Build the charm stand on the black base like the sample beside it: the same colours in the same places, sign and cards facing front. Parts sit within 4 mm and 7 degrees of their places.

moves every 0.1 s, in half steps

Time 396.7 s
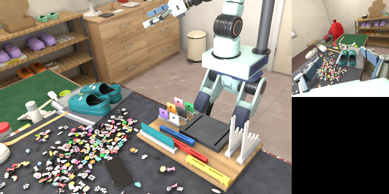C532 R490572527407535512513499599138e611515577

R500500500500500500460
R500500500525490497460
R500500500567474491460
R500500500566474490460
R500500500534488496460
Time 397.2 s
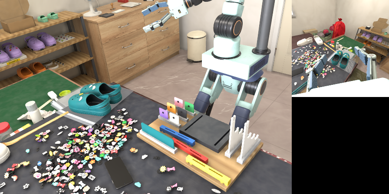C532 R490572527407535512498462593100e611515578

R500500500507498500460
R500500500500500500460
R500500500498500499460
R500500500498500499460
R500500500500500500473
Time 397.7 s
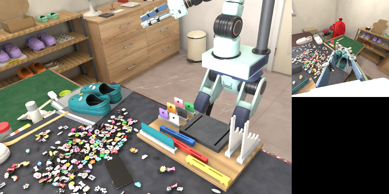C532 R490572527407535512497462592034e611515578

hold
hold
R498498499
R496492499505496504500
R488478499512492507500
R482464497520488510500
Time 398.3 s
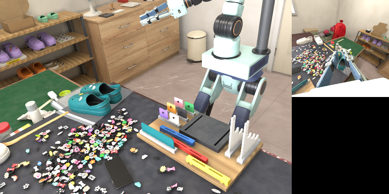C532 R489570527406532511496457590022e611516578

R476450494527484514500
R473436492535480520500
R472426491543478523500
R471428482553476523500e500502507
R458474453569462513500e476494499
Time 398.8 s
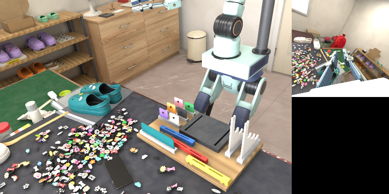C532 R481553524401513502491427568022e612516579

R454570422562454485500e446482478
R479672413522466451500e425476457
R516722414488482430500e418478442
R549724417475494425500e418484432
R567708420472500428500e423490426
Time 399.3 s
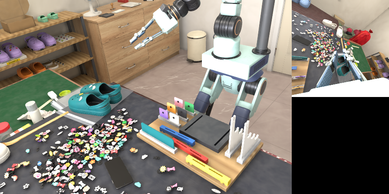C532 R480594502418552478444432548022e593511566

R577686426471504432500
R578658434474508439500
R571628444476510449500
R562606452480512457500e459512425
R553588460482514464500e469514428
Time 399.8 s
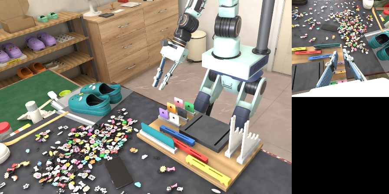C532 R499634485451581468425480563022e578512545

R542568465485512473500e476516439
R531552476487512480500e481514453
R519536485490510487500e488512466
R512520491493504492500e493508480
R505510496498502496500
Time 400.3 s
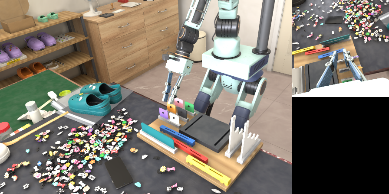C532 R506647478462585463430500571022e574516534

R501502498
hold
hold
hold
B500501500
B498505500
